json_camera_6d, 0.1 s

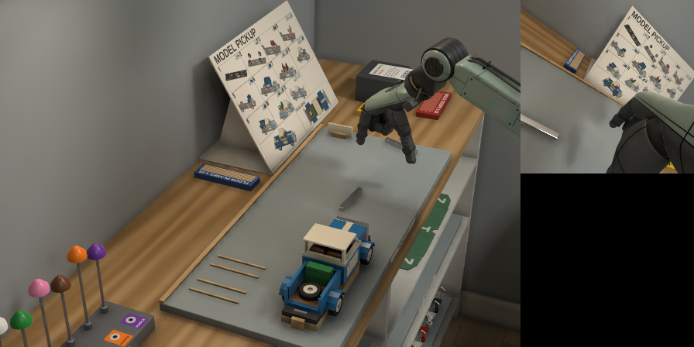R 266 -57 1762, 8 83 55, -74 -32 59, 76, tips 19 -9 148, 19 120 150, 8 53 89, -13 48 80. Camera 937, -2 -87 -50
{"arm": {"position": [0.266, -0.057, 1.762], "rotation": [-0.671, 0.452, -0.588, -0.738, -0.324, 0.592], "gripper": 0.076, "thumb": [0.019, -0.009, 0.148], "index": [0.019, 0.120, 0.150], "middle": [0.008, 0.053, 0.089], "ring": [-0.013, 0.048, 0.080]}}

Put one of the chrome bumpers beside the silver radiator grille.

{"arm": {"position": [0.288, -0.074, 1.816], "rotation": [-0.705, 0.416, -0.575, -0.707, -0.346, 0.616], "gripper": 0.075, "thumb": [0.020, -0.009, 0.148], "index": [0.019, 0.120, 0.150], "middle": [0.008, 0.053, 0.089], "ring": [-0.013, 0.049, 0.079]}}
